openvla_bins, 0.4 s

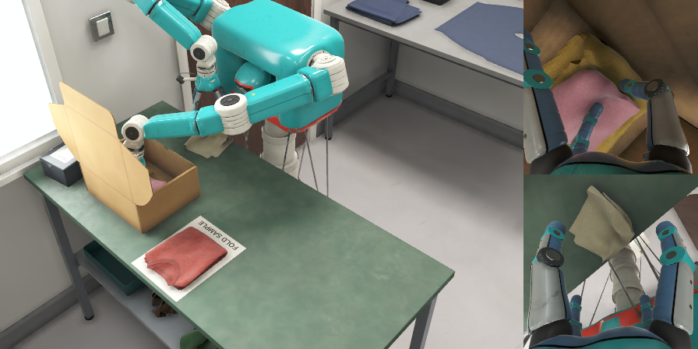R -176 -233 2002, 3 77 64, 68 -48 55, 126, tips 0 -73 123, 73 0 123, 0 73 123, -73 0 123. L -409 51 1814, -22 86 46, -66 22 -72, 34, tips 0 24 123, 97 0 108, 0 -24 123, -96 0 109. Base. Camera 1257, -3 -76 -64

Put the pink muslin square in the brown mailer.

128 128 128 128 128 128 255 128 128 128 128 128 128 128 128 128 128 128 128 128 135 133 128 128 128 69 128 128 128 128 128 128 128 128 128 128 128 128 128 128 128
